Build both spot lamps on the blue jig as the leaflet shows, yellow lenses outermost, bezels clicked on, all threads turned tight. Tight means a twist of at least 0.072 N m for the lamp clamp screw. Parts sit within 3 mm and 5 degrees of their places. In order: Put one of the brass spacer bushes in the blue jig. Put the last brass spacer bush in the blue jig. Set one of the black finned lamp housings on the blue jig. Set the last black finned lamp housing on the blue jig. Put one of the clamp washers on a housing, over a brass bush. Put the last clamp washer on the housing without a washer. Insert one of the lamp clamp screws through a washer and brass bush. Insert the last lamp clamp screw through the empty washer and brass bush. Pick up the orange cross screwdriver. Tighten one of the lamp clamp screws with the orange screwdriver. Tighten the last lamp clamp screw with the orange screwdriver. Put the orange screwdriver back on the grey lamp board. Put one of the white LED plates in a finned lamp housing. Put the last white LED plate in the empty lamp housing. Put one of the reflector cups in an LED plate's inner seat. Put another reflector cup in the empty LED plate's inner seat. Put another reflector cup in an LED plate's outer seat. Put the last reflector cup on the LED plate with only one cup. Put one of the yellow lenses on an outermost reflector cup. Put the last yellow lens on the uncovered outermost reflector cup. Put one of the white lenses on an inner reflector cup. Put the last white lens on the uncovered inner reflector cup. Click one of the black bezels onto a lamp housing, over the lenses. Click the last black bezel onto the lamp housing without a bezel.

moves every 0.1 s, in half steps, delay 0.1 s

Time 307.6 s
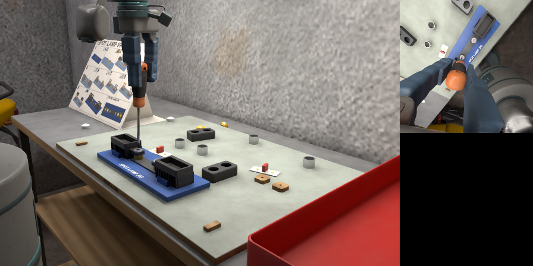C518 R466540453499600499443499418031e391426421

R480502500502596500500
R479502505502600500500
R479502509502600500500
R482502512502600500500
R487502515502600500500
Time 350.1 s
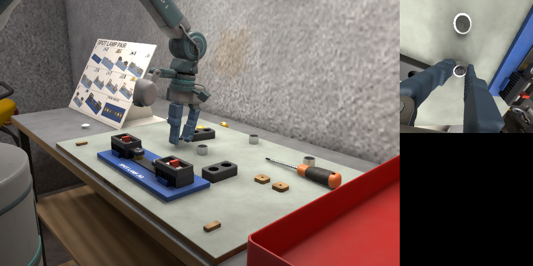C518 R484584488486598489424483437026e437453456

R480450482
R462444466
R446446451498500500500
R433454441
R428464436
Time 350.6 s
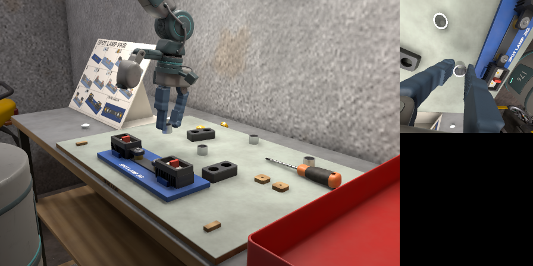C518 R474572480487599489424483437026e427444449

R428478434498502502500
R431488438
R444500451
R460510466498500500500
R480516484
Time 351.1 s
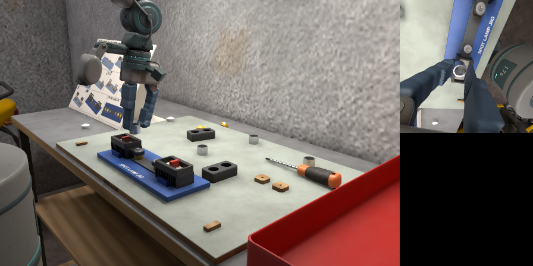C518 R457569465486598489424482438026e414434438

R492512494
R498506498
hold
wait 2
R496500499500498498500
R494502499
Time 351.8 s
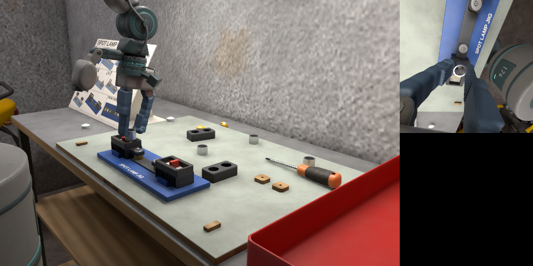C518 R455571463486598488424482438026e414434438

hold
R496500501
R496502501
R497502503
hold
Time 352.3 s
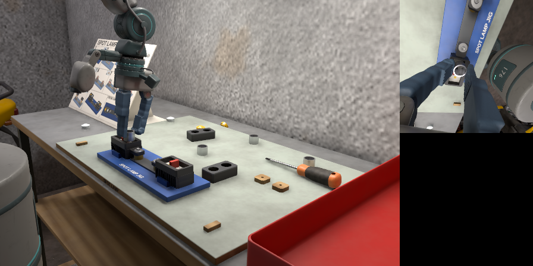C518 R455572464487598488424482437026e414434439

R498500500
R498502498
R498504498
R500506498
R500508500
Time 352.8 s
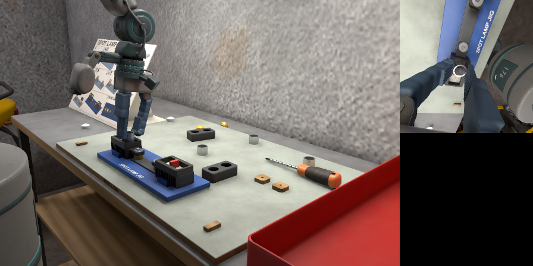C518 R454573464487598488424482437026e414434439

R498506500
R498504498
R498502498
hold
R498500500
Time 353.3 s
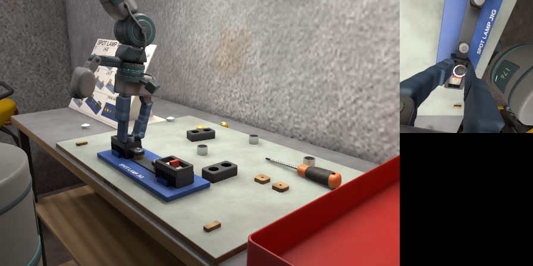C518 R454575464487598488424482437026e416435440

hold
R498498498
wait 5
R498498500500500500510
R498498500500500500506
hold
hold
R500502500
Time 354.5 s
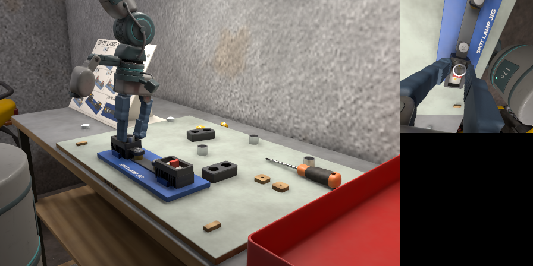C518 R454575464487598488424482437032e415435440

R498496498
R497494497
hold
hold
hold
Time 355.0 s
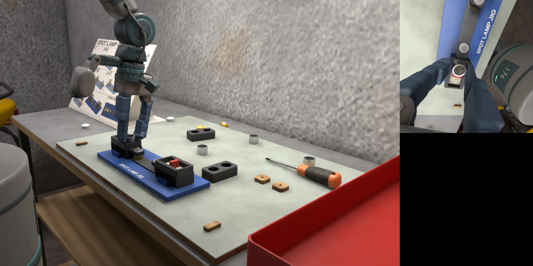C518 R454575464487598488424482437032e415435440

hold
R498486500
R502476500
R522468505
R546468512
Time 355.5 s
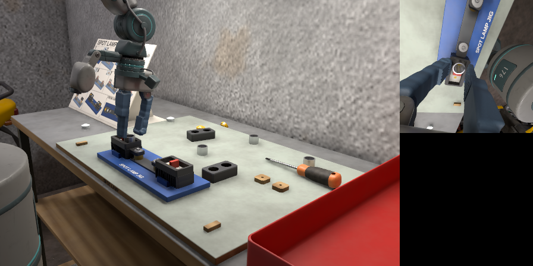C518 R456571464487598488424482437032e414434438

R574478520
R594490526
R605502528
R605512528
R600522527502500498500
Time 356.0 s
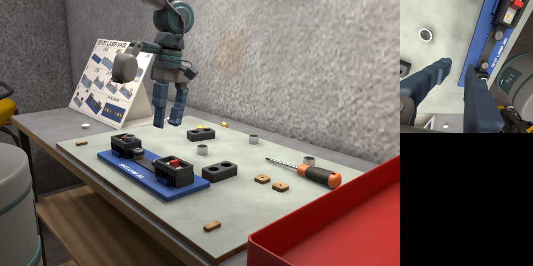C518 R479569471486598488424481437032e425440442

R592530524
R570536519
R546538512
R522528505
R507516503
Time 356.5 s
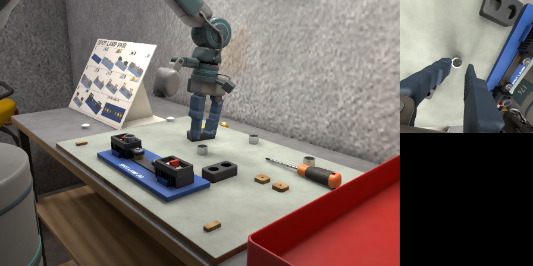C518 R498578476486598488424482437032e441453449

R500506502
hold
hold
hold
hold
R496506499
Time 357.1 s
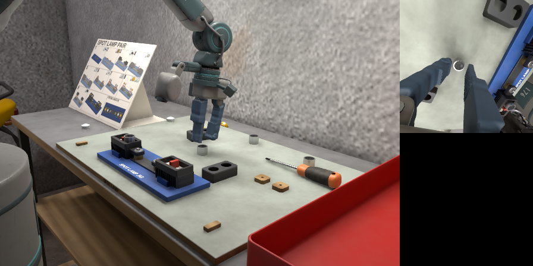C518 R499580476487598489424483437032e443455449

R496516499
R496522499500500502500
R498520498
R498516498
R498510500
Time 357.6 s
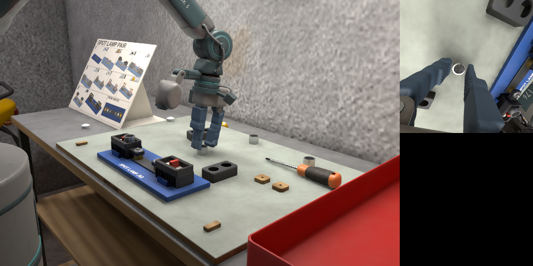C518 R499585476486598489424482437032e445457450

hold
R498498500
R498496498502500498490
hold
R498498500500500500500
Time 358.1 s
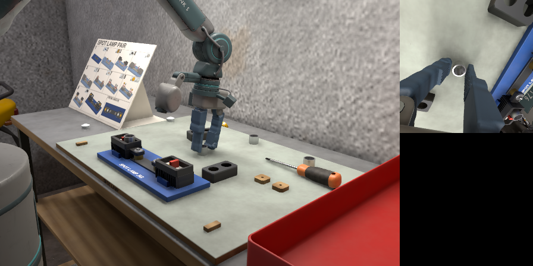C518 R499586476487599489424483437032e445457450

R496498501
hold
hold
R498498498500500500495
hold
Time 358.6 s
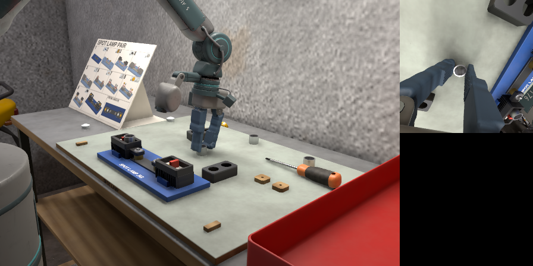C518 R499586476486598489424482437025e445457450

hold
R498498500
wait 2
R498490500
R498478498
R493462489
R486452474
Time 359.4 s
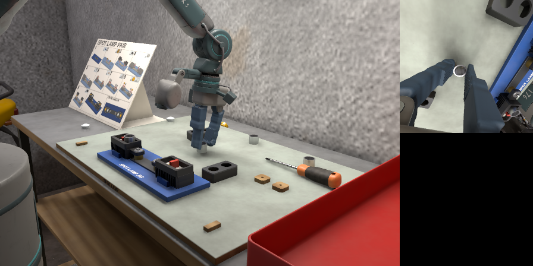C518 R499583475486598489424482437025e444456450

R479446453
R473446434
R466454422498500500500
R462464414
R461472410
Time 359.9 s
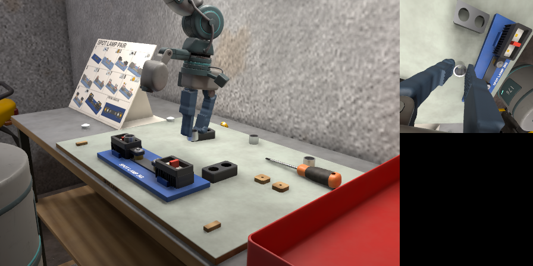C518 R491569457487599489424483437025e433443437

R461478410496498501500
R462488412
R465498418
R471508435
R480516457
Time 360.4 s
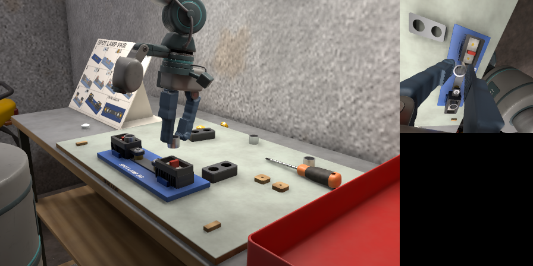C518 R482568435486598488425482437025e425437427

R489516480
R494512493
hold
hold
hold
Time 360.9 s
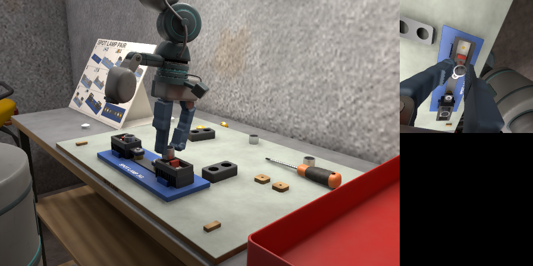C518 R481571432486598488425481437025e426437426

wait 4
R496498501
R496502501
R498504498498500498500
hold
R498500498
R500500498
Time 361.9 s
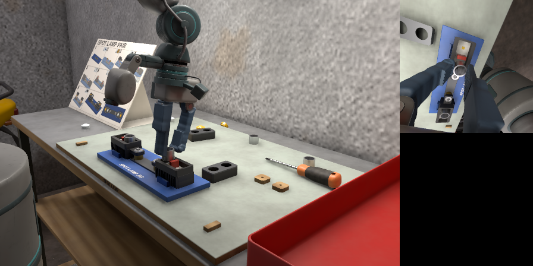C518 R480572432486598487425481437025e427437427

R500502498
hold
R498500500
R498502500
R498504498
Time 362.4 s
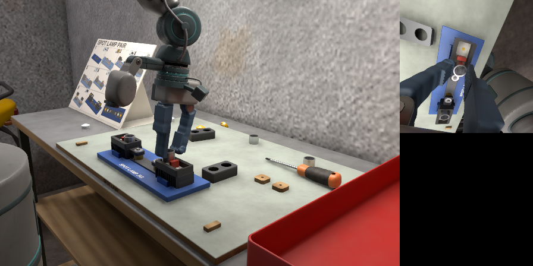C518 R481573432487598487425481437025e427438427

R498506498
R498506500
R496506501
hold
R498500500
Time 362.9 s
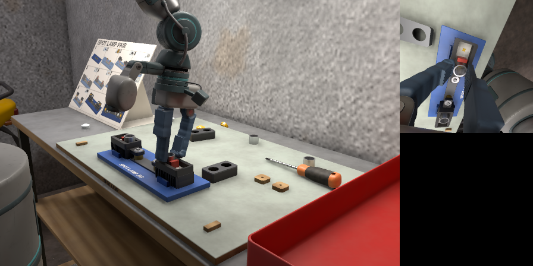C518 R481575432486598487425481437025e429439427

R498500500
hold
hold
R498498500500500500510
R498498500500500500506
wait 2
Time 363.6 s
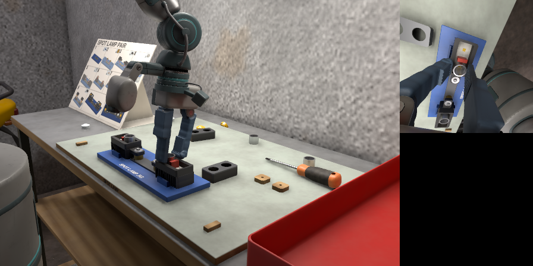C518 R481575432486598487425481437034e429439427

R498500498
R496496499
hold
R496496499
hold
hold
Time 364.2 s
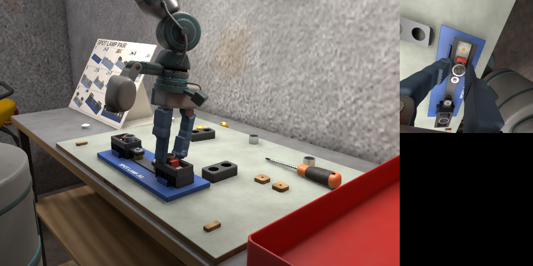C518 R480575431486598487425481437032e429439427

hold
R498488500
R500476502
R509466514
R521460528
R538464551
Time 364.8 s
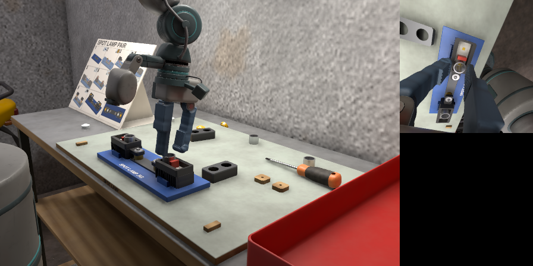C518 R482571433487598487425481437032e427437427

R553474570
R561484579500502500500
R563490580500502498500
R563494580
R563498580
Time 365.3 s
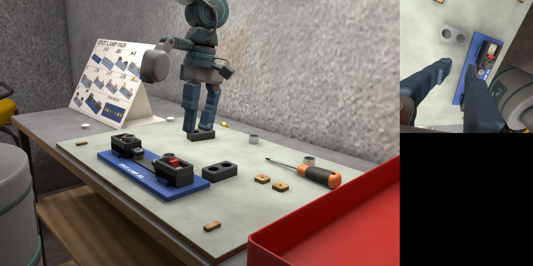C518 R497565451486598486424480438032e434443435

R563502580
R563504580504502499500
R563508580
R563512578
R561516581
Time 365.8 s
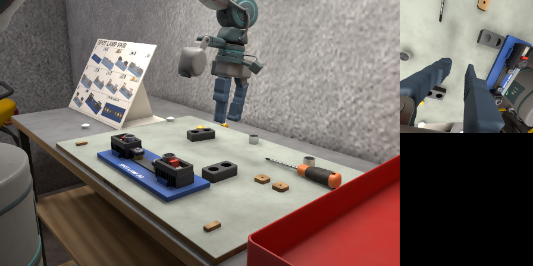C518 R517566475486598487424481438032e450461449

R561520579504500499500
R557528573
R554534566503498497500
R540536550
R524534532
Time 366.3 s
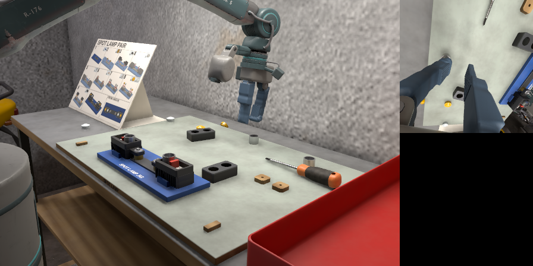C518 R532573493486598488424482438032e460481459

R509526514502500500500
R503514505
R500504500
hold
R496498499
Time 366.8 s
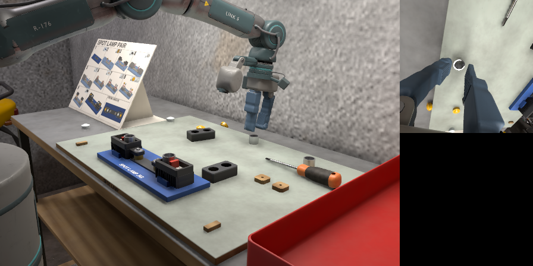C518 R535580498486598489424482437032e463491461

hold
hold
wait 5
R495506497
R495516497
R497522497
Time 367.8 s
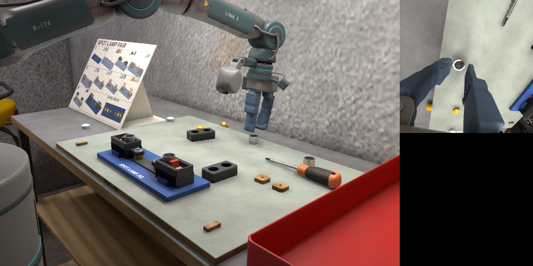C518 R535581497486598489424482437032e463491461

R498522498
R498516498
R496508501
R496502501
hold
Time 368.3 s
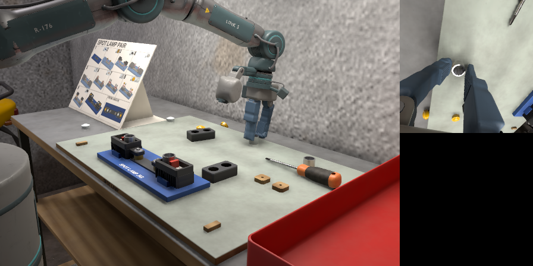C518 R535586497486598489424482437032e464493461

hold
R498496498500500498490
hold
hold
hold
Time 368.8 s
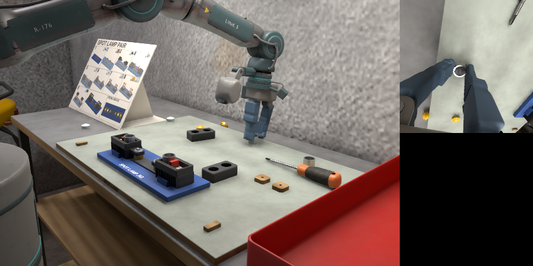C518 R535586497487598489424483437026e464492462

hold
R496498501500500500495
hold
hold
R498496498
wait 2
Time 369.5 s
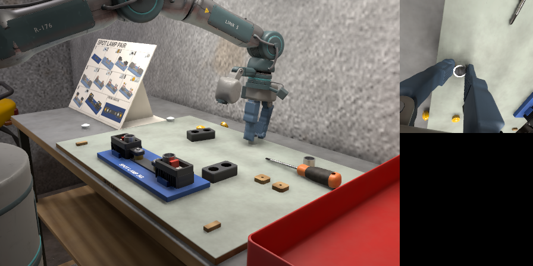C518 R535586497487598489424483437025e464492462

R496486499
R495474497
R487460487
R477450472
R466444450
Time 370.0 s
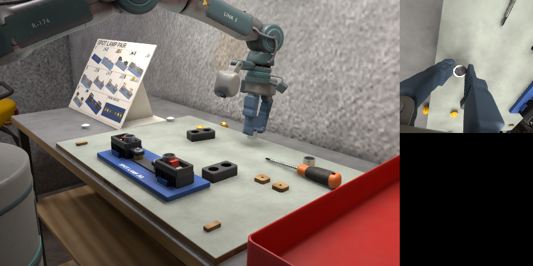C518 R534580495487598489424483437025e462488461

R454446430
R445454418498502500500
R442462415
R441470413496500501500
R441476411
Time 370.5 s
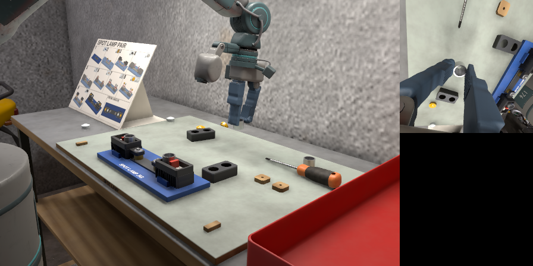C518 R521568475488599489423483438025e452464449

R441480411
R441482411
R441486411497500503500
R439490411
R441494411498498500500
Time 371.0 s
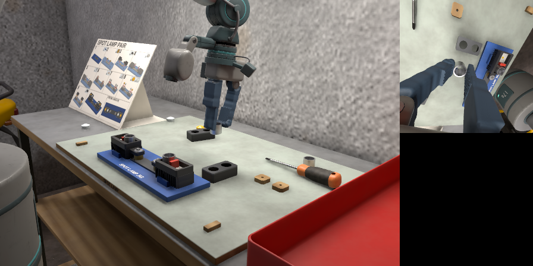C518 R505564451487598487424482438025e440447436

R441498411498498500500
R441504413
R445512418498498502500
R457520436
R470524458
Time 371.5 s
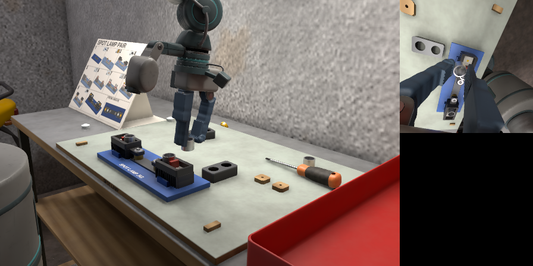C518 R490566428486598487425481437025e429439425

R485522479
R494514493
R498506498
hold
hold
